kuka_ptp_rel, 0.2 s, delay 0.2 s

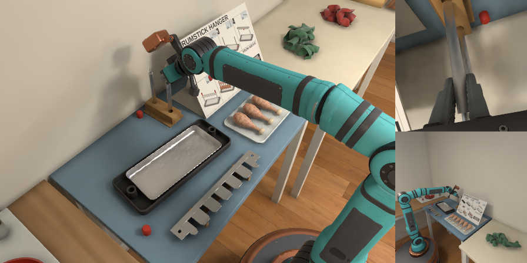R joints -2 -7 104 -1 37 1, 746 19 194, 71 2 -70, -2 100 0, 15. Camera 55 539 838, 49 -47 -73, -69 -72 0

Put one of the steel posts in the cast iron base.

PTP_REL {A1 -0.31, A2 -0.23, A3 -1.57, A4 0.52, A5 1.90, A6 -0.72}
GRIP(0.4)
